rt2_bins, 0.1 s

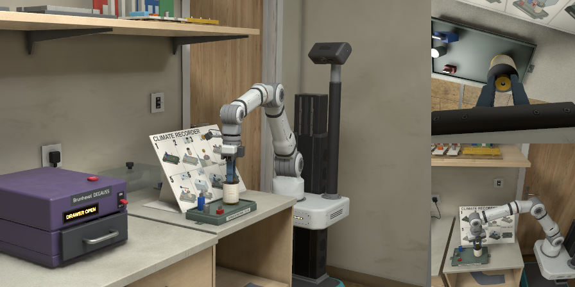R 660 103 123, 0 -1 -100, -94 -35 0, 25. Camera 2297 1236 555, -80 -58 -15, -59 81 0

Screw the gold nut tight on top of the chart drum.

0 128 128 128 128 128 88 255
